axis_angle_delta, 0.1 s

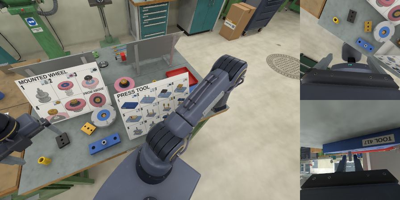R 91 -745 50, 63 -66 -42, 73 69 1, 22. L 369 75 320, 0 0 -100, 0 -100 0, 110. Base. Head -52 55. Camera 16 -59 739, 36 -45 -82, -78 -62 0

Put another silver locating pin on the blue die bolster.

right position: 0.1 0.1 1.9; rotation: -0.06 -0.80 -0.59 0.4
left position: 0.0 0.0 0.0; rotation: -0.74 0.68 0.01 0.1
base: 0.0 0.0 0.0
